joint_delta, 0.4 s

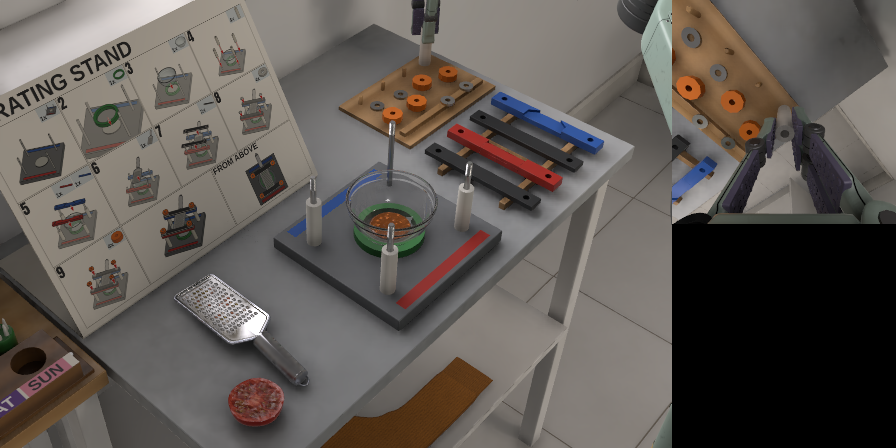R joints 36 99 -85 63 -84 99 -37, 863 -43 75, 0 0 -100, 91 -41 0, 18. Torso joints 584. Base. Camera -204 772 882, 63 -38 -68, -51 -86 0

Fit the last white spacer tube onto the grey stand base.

R497508504493505508497483 B500500500
